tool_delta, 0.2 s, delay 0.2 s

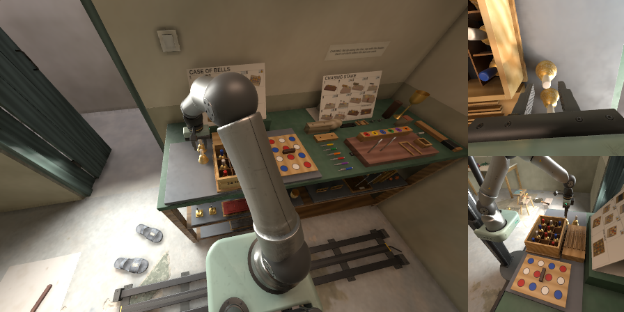R -166 574 524, 0 100 -1, -98 0 -18, 40. Camera 702, 0 77 63, 100 0 0

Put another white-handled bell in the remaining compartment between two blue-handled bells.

R500500526
